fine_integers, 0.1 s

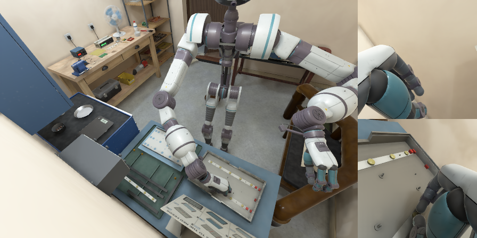R 714 153 9, 14 12 -98, -9 99 10, 0, tips 24 47 133, 27 73 136, 9 55 83. L 664 472 332, 50 20 -84, -79 -29 -54, 14, tips 22 -41 153, 30 -75 155, 6 -76 155. Base. Camera 1038 142 992, -59 -33 -74, -38 92 -10
71427,15253,944,-1244,29926,1665,0,2415,4686,13293,2691,7341,13557,873,5482,8294,66438,47186,33198,-21647,15048,-4259,1448,2175,-4066,15334,2964,-7547,15468,604,-7559,15485,0,0,0

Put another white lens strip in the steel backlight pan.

71408,15245,805,-1244,29935,1663,65,2415,4386,13293,2684,7576,13628,875,5484,8264,66453,47192,33111,-21654,15055,-4246,1460,2184,-4037,15342,2962,-7565,15473,605,-7575,15493,-1,1,-2
